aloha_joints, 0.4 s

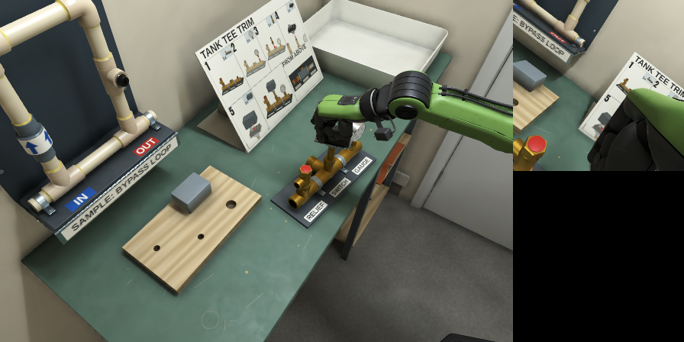R joints 25 16 77 -55 20, 654 -325 173, 19 -7 -98, 92 -34 21, 0, tips 21 44 80, 18 45 123, 6 44 74, -10 40 66. Torso joints 901. Base. Camera 667 288 773, 14 -63 -77, -98 -21 -1
[0.430, 0.284, 1.345, -0.968, 0.348, 0.00, 0.021, 0.044, 0.080, 0.018, 0.045, 0.123, 0.006, 0.044, 0.074, -0.010, 0.040, 0.066, 0.901, 0.000, 0.000, 0.000]

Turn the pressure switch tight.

[0.437, 0.368, 1.294, -0.953, 0.448, 0.00, 0.021, 0.045, 0.080, 0.017, 0.048, 0.125, 0.006, 0.044, 0.074, -0.010, 0.040, 0.066, 0.901, 0.000, 0.000, 0.000]
